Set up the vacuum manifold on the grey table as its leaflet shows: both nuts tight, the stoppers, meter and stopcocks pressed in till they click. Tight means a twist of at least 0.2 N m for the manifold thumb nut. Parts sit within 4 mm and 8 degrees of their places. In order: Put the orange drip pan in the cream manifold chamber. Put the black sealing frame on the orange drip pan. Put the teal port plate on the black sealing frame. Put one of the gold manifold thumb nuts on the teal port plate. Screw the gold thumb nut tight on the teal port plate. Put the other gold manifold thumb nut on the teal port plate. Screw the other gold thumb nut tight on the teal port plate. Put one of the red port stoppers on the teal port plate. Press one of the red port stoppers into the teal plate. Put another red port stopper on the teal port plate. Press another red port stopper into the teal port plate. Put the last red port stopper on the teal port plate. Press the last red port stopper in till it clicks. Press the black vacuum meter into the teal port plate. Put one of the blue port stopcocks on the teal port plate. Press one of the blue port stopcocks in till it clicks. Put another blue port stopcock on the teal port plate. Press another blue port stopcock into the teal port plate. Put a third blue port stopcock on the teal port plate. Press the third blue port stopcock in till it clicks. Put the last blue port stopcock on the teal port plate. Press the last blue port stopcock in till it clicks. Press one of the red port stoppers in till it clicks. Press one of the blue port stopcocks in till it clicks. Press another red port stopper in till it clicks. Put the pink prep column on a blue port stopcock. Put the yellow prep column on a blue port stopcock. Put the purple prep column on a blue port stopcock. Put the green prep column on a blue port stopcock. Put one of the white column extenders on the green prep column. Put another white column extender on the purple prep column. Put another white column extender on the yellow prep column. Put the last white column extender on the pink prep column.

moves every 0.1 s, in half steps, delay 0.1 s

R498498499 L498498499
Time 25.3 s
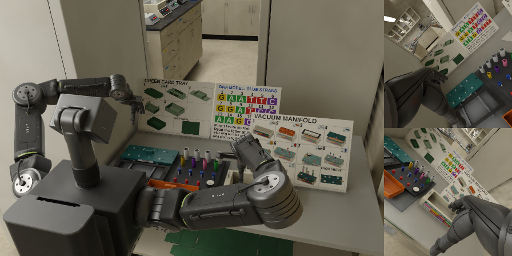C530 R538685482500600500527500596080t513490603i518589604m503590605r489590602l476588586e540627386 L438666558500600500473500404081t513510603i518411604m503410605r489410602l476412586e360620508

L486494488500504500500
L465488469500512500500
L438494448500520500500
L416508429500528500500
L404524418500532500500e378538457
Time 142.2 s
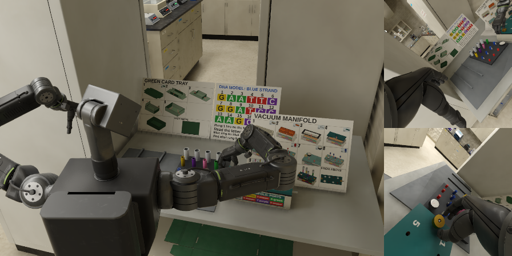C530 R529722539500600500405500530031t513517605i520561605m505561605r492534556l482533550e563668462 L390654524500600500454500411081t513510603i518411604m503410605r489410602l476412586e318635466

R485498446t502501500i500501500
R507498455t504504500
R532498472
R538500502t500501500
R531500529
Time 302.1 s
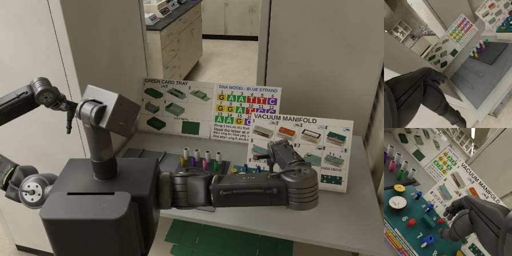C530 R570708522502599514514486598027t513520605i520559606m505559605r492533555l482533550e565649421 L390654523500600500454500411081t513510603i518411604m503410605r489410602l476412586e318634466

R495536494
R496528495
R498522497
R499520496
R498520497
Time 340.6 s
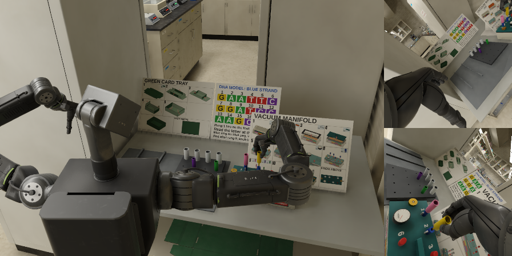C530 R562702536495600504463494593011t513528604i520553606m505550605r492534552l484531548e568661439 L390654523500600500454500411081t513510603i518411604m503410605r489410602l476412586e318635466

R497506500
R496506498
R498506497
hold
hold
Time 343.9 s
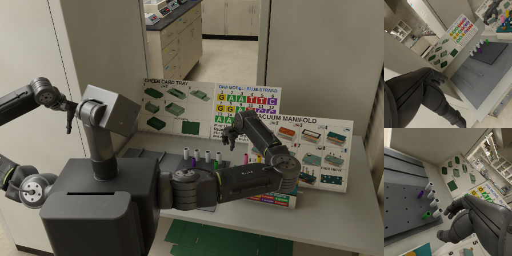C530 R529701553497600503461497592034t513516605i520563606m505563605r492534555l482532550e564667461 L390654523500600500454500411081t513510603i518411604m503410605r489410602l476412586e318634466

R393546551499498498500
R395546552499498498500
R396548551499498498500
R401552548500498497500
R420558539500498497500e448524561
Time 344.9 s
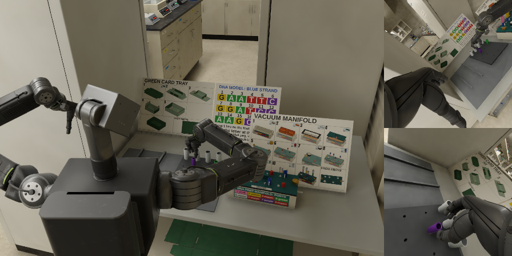C530 R493722571500600500458500591034t513516605i520563606m505563605r492534555l482532550e546679488 L390654524500600500454500411081t513510603i518411604m503410605r489410602l476412586e318634466

R502498499
R502502499t500503500i500496500m500497500
R502520499t500506500i500494500m500495500
R500538497i500494500m500495500
R500546497t500505500i500494500m500495500
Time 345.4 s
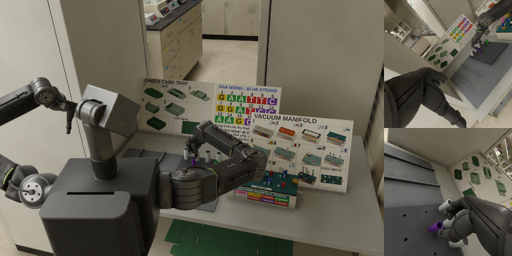C530 R493723571500600501458499591029t513518605i520559606m505560605r492534555l482532550e546679488 L390654523500600500454500411081t513510603i518411604m503410605r489410602l476412586e318634466

R500540497t500505500i500494500m500495500
R500524497i500494500m500495500
Rt500504500i500493500m501495500
Rt500505500i500493500m501495500
Rt500500499i500499500m500495500
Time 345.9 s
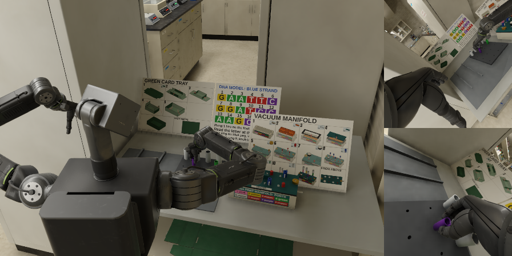C530 R493731571500600501458499591014t513524605i520550606m505552606r492534555l482532550e545682487 L390654523500600500454500411081t513510603i518411604m503410605r489410602l476412586e318634466

Ri499500499m500494500
Rt500505499i499494498m500499499
Rt501511498i499492498m500498498r500500499l500501499
Rt501514497i499492498r500500497l500500498
Rm499497499l501500498
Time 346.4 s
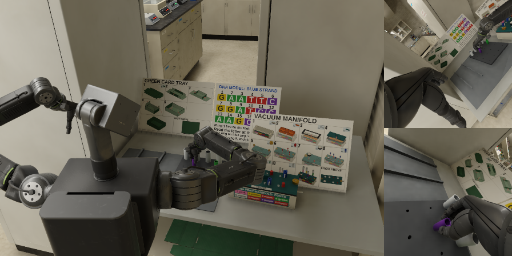C530 R493731571500600501458499591011t513525605i521548606m506549605r492534555l482533549e545682487 L390654523500600500454500411081t513510603i518411604m503410605r489410602l476412586e318634466

Rl501500498
Rm500496498r500500498l501500498
hold
Ri498492498r500500498l500500498
Rr500500498l500500498
R502500499r500500498
Ri498492497r500500498l500501498
hold
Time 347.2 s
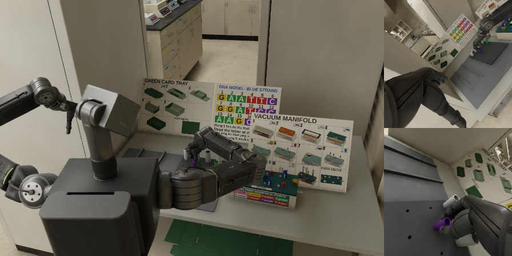C530 R493731571500600501458499591011t512525605i521548607m506549605r492533550l483533545e545682487 L390654523500600500454500411081t513510603i518411604m503410605r489410602l476412586e318634466

hold
Rt502513497i499494498r499501499l501500502
hold
hold
Rl501500502
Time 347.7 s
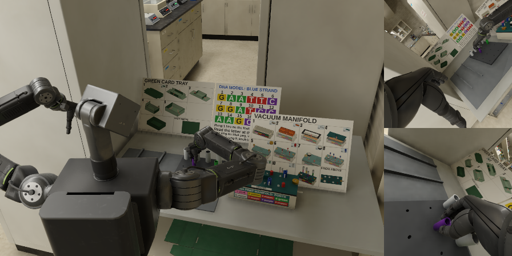C530 R493731571500600501458499591010t512526605i521548606m506549605r491534548l483533545e545682487 L390654523500600500454500411081t513510603i518411604m503410605r489410602l476412586e318634466

hold
Ri498493498
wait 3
R500484497
R502466496
R506450488
R513446473500502500500
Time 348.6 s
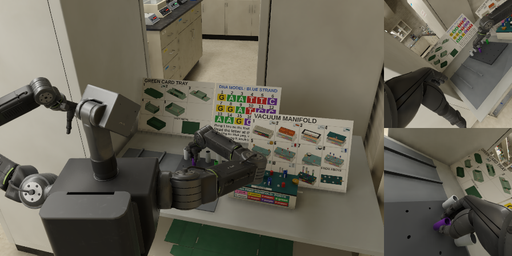C530 R493729571500600500458500591010t512526605i522549607m506550605r491534548l483533546e546682487 L390654524500600500454500411081t513510603i518411604m503410605r489410602l476412586e318634466

R531444445500504500500
R547446416500506500500
R562448398500506500500
R569450395498506501500
R575450396497506500500
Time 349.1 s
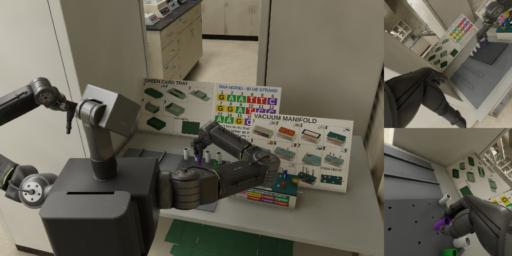C530 R501717558500600502461499592010t512526605i522549607m506550605r491534548l483533546e556676476 L390654523500600500454500411081t513510603i518411604m503410605r489410602l476412586e318634466

R580450399497508500500
R585450406497508500500
R590450409498508501500
R595450416498508501500
R601450421498508501500
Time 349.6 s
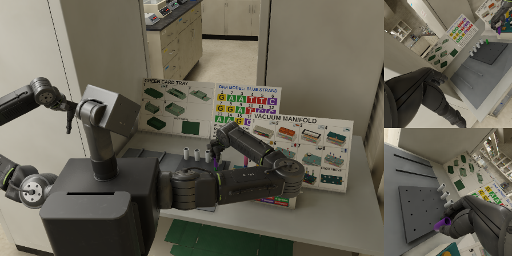C530 R519706537500600501467499594010t512526605i522549607m506550605r491534548l483533546e566665450 L390654523500600500454500411081t513510603i518411604m503410605r489410602l476412586e318634466

R607452429497508500500
R613452437499508498500e495468405
R617456447500510500500
R623462455500510500500
R627476464500510500500
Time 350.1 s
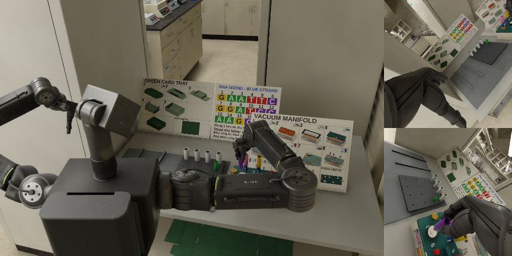C530 R543695521500600501473499596010t512526605i522549607m506550605r491534548l483533546e567656426 L390654523500600500454500411081t513510603i518411604m503410605r489410602l476412586e318634466

R624492473499510498500
R599524482
R566548492499504498500
R534544495
hold
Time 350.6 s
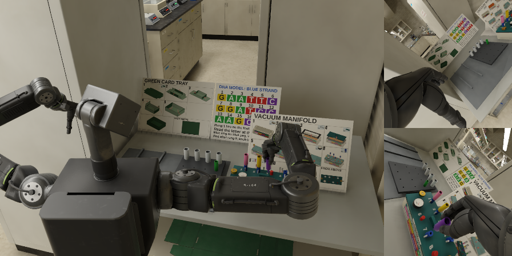C530 R567697516500600500479500598010t512526605i522549607m506550605r491534548l483533546e565655420 L390654523500600500454500411081t513510603i518411604m503410605r489410602l476412586e318634466

R500504497
hold
hold
R499498498500502500500
hold
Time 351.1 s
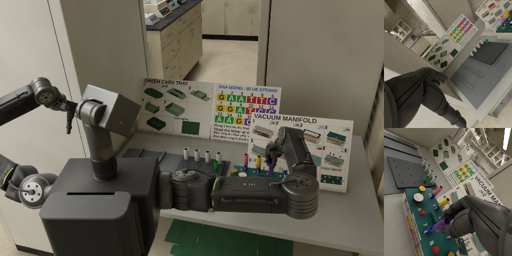C530 R569700516500600500479500598010t512526605i522549607m506550605r491534548l483533546e565655420 L390654523500600500454500411081t513510603i518411604m503410605r489410602l476412586e318634466

R500502500500500503500
R500506503498500511500
R499510506498500514500
R500510503
R498510501
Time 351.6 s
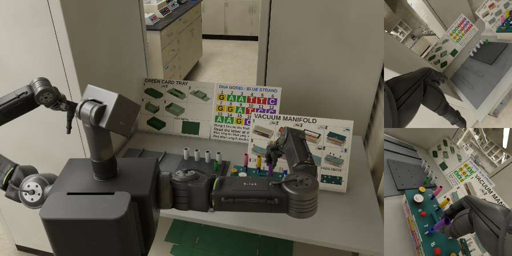C530 R569701517495600499480500598010t512526605i522549607m506550605r491534548l483533546e566655421 L390654523500600500454500411081t513510603i518411604m503410605r489410602l476412586e318634466

R499508498
R498508497
R498506497
R499506498
R499506498
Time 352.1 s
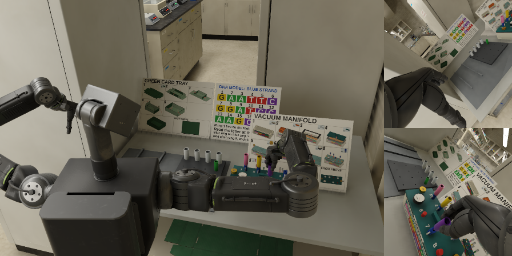C530 R569703517493600499480500598010t512526605i522549607m506550605r491534548l483533546e566655422 L390654523500600500454500411081t513510603i518411604m503410605r489410602l476412586e318634466

R499506498
hold
hold
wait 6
R498502497
R498506497
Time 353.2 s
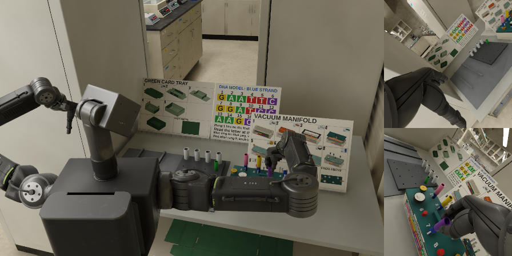C530 R569705517493600499480500598010t512526605i522549607m506550605r491534548l483533546e566655422 L390654523500600500454500411081t513510603i518411604m503410605r489410602l476412586e318634466

R499508498
R499508498
R499506498
hold
hold
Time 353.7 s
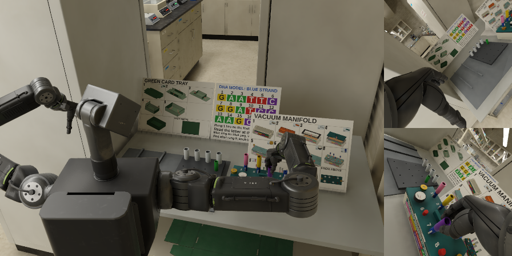C530 R569706517493600499480500598010t512526605i522549607m506550605r491534548l483533546e566656422 L390654523500600500454500411081t513510603i518411604m503410605r489410602l476412586e318634466

hold
R499500498t501509498i498495499m500497499l500499501
R499502498t500503499i499498499m500499499l500500501
R499500498t500499500i500501500m500501500l500501500
R499496498t500499500m500501500l500501500
Rt500499500i500502500m500502500
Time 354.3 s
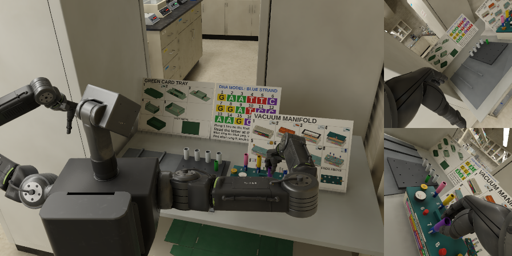C530 R569707517493600499480500598012t512525605i521550607m506551605r491534548l482533547e566656422 L390654523500600500454500411081t513510603i518411604m503410605r489410602l476412586e318634466

R499492498t500498500i500502500m500503500
R496472498t501495500i499507499m500506500r500500501
R492450503t501491499i499512499m500510500r500499503l500500501
R472440523i499511499
R447444546499498498500t500496499r500501504l500500501
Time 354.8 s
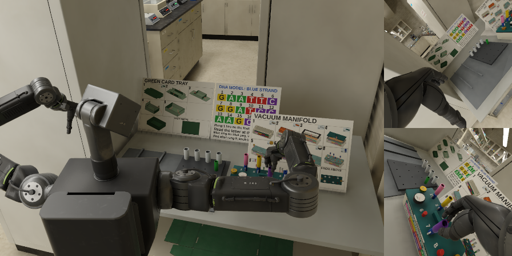C530 R569704517493600499480500598021t512521605i521554606m506556605r491534549l482534547e566655422 L390654523500600500454500411081t513510603i518411604m503410605r489410602l476412586e318634466

R425462567500496497500t500499500i500502499r500500504l500500501
R414478578l500500501
R410492581502498496500r500499502l500500501
R407500580502498496500r500500502
R407506580l501500501
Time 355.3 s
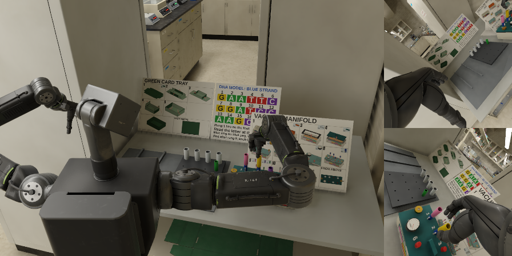C530 R555695530495600499478500598034t513516604i520563605m506562605r491534554l481534548e568659436 L390654524500600500454500411081t513510603i518411604m503410605r489410602l476412586e318634466

R409510582503498498500
R410516581503498498500
R412526579502496496500l500499501e477522597
R417540576e470524594
R423552571502498496500e467524586
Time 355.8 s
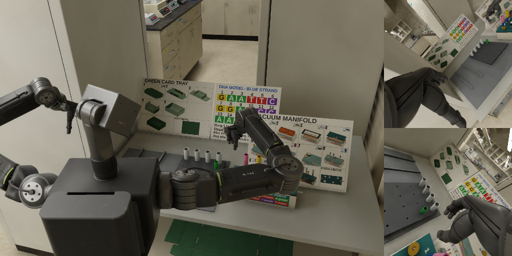C530 R533698550498600499477500597034t513516605i520563605m506562605r491534556l482533550e565666458 L390654524500600500454500411081t513510603i518411604m503410605r489410602l476412586e318634466

R434572558
R447588546503498498500
R466596528
R484590512
R496562501
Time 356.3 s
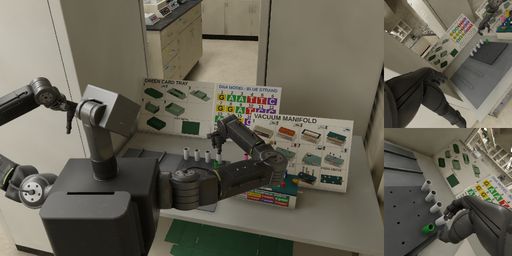C530 R519714563500600500475500597034t513516605i520563605m506562605r491534556l482533550e558673473 L390654524500600500454500411081t513510603i518411604m503410605r489410602l476412586e318634466

hold
hold
hold
hold
R499520498t500505500i499496500m499495500
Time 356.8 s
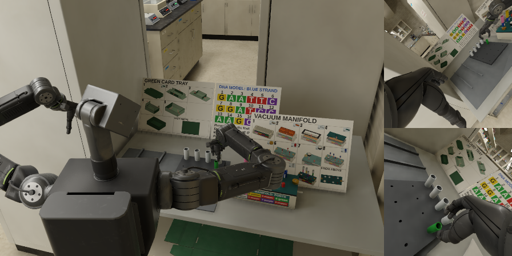C530 R519722564500600501475499597034t513516605i520563605m506562605r491534556l482533550e557675473 L390654523500600500454500411081t513510603i518411604m503410605r489410602l476412586e318635466

R499540498
R498550497t500505500i500496500m500495500
R498542497t500504500i500496500m500495500
R500524497t500504500m500495500
Rt500504500i500496500m500495500
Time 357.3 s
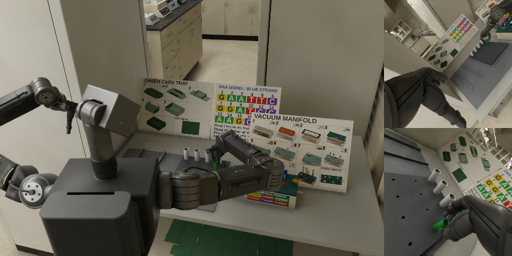C530 R518730564500600500475500597022t513522605i520558605m505555605r491534556l482533550e557678473 L390654524500600500454500411081t513510603i518411604m503410605r489410602l476412586e318634466

Rt500504500i500496500m500495500
Rt500505500m500495500
Rt500505500i500496500m500495500
Rt499500500i500496501m500500499
R499500498t500499499i500496500
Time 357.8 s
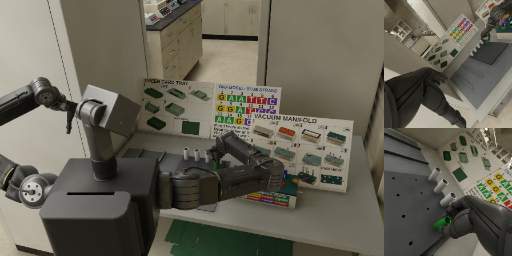C530 R519731564500600501475499597013t513526605i520553605m505550606r491534556l482533550e557679473 L390654523500600500454500411081t513510603i518411604m503410605r489410602l476412586e318634466

Rt500506499i500500499m500497499
Rt501512497i499499499m500494499r500500498l501500499
Rl501500498
Ri499497499m500494498r500500497
Ri499496498l502499499
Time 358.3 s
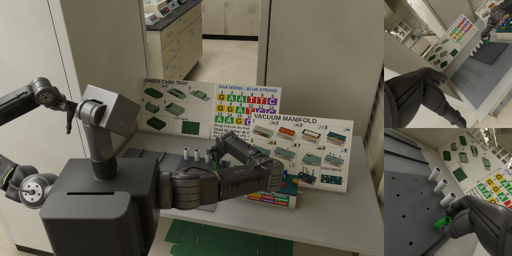C530 R519731564500600501475499597012t513527605i520553605m506550606r492534554l482533549e556679473 L390654523500600500454500411081t513510603i518411604m503410605r489410602l476412586e318634466

hold
Ri500496499m499494497l501499500
hold
Rl501499501
hold
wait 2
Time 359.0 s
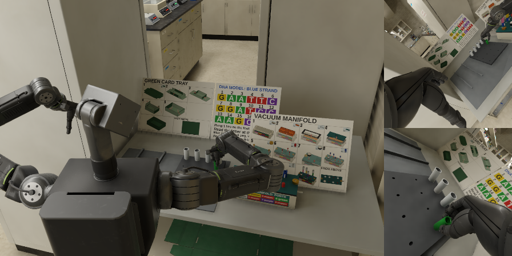C530 R519731564500600501475499597011t513527605i520552605m505549605r492534553l484531549e556679473 L390654523500600500454500411081t513510603i518411604m503410605r489410602l476412586e318634466

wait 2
R499482498
R500466497
R506452498
R518450497500502500500
R547446493500504500500
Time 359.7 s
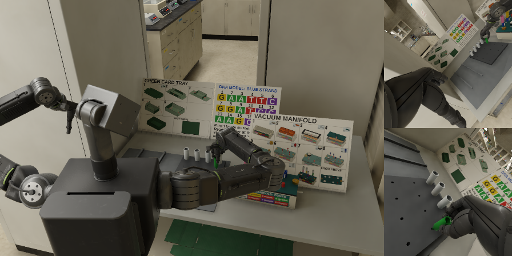C530 R519725564500600501475499597011t513527605i520552605m505549605r492534553l484531549e557677473 L390654523500600500454500411081t513510603i518411604m503410605r489410602l476412586e318634466

R577444490500506500500
R601446483500508500500
R609448477500510500500
R612450470500510500500
R610450464500510500500
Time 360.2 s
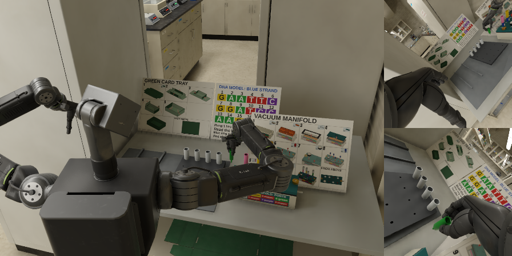C530 R536715561500600501480499598011t513527605i520552605m505549605r492534553l484531549e561672466 L390654523500600500454500411081t513510603i518411604m503410605r489410602l476412586e318635466

R609450455499510498500
R604450449499510498500
R602452443500510500500
R599456435500510500500
R596458427500510500500
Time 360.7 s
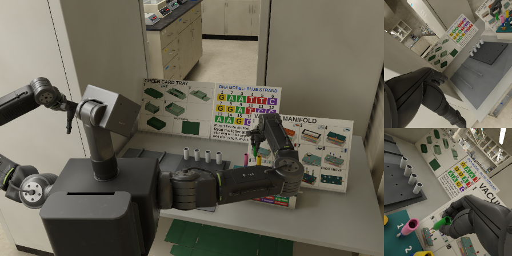C530 R562703550499600501488499599011t513527605i520552605m505549605r492534553l484531549e566666454 L390654523500600500454500411081t513510603i518411604m503410605r489410602l476412586e318635466

R590460419499510498500
R585466413499508498500
R577476412500508500500
R562502425500508500500
R541524445
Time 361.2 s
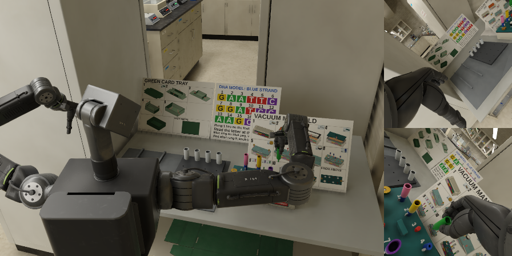C530 R582696532500600501495499600011t513527605i520552605m505549605r492534553l484531549e568660438 L390654523500600500454500411081t513510603i518411604m503410605r489410602l476412586e318634466

R522526469
hold
hold
R498498497
hold
R498500497
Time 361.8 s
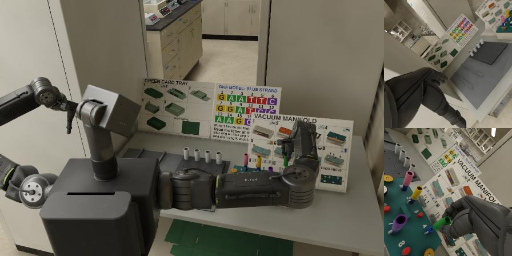C530 R586700527500600500497500600011t513527605i520552605m505549605r492534553l484531549e567658432 L390654524500600500454500411081t513510603i518411604m503410605r489410602l476412586e318634466

R500508500504500499500
R503516500508500501500
R503516500
R502512499
R500508497
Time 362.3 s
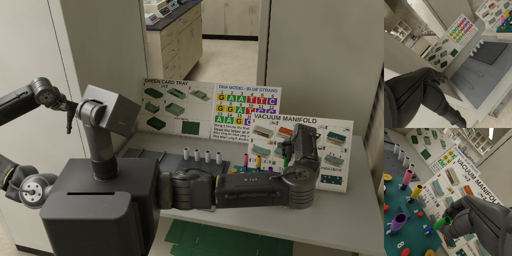C530 R587703527499600503497497600011t513527605i520552605m505549605r492534553l484531549e567657432 L390654523500600500454500411081t513510603i518411604m503410605r489410602l476412586e318634466

R499506498
R498506497
R498506497
hold
hold
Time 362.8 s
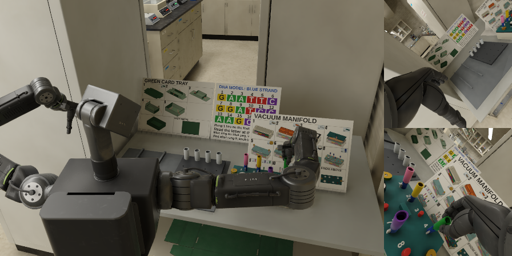C530 R587705527499600504497496600011t513527605i520552605m505549605r492534553l484531549e567658432 L390654523500600500454500411081t513510603i518411604m503410605r489410602l476412586e318634466

hold
R499502498
R499506498
R499510498
R499510498
hold
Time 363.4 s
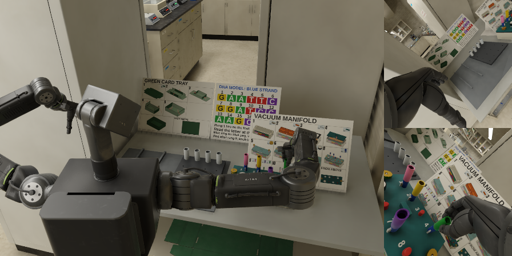C530 R587706527499600504497496600011t513527605i520552605m505549605r492534553l484531549e567658432 L390654523500600500454500411081t513510603i518411604m503410605r489410602l476412586e318634466

hold
hold
R497500500t500507498i500497499m500496498l500499501
R499502498t500502500i500499500m500499500l500499500
R498500497t500499500i500501500m500501500l500501500
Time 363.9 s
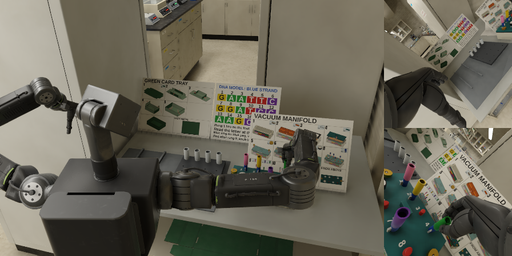C530 R587707527499600504497496600011t513527605i520552605m505549605r492534553l484531549e567658432 L390654523500600500454500411081t513510603i518411604m503410605r489410602l476412586e318634466

R498496497t500499500i500502500m500501500l500501500
Rt500498500i500502500m500502500
R499492498t500498500i500503500m500503500
R497468500t500495500i500506500m500507500r500500501
R492442503t500490500i500511500m500512500r500500502l500501500
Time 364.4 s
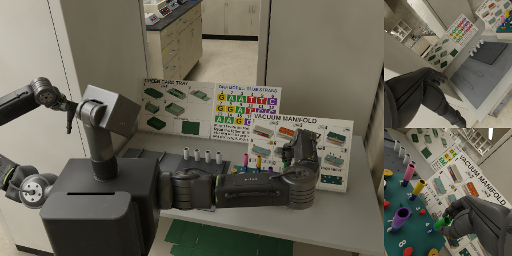C530 R587707527499600504497496600017t513524605i520555605m505553606r492534553l483531549e567658432 L390654523500600500454500411081t513510603i518411604m503410605r489410602l476412586e318634466

R468428521500498500500t500489499i500511500m500512500
R440432544500494500500i499506500
R414456565499492498500r500500501l500501500
R401484575499490498500
R396508578499490498500l500501501
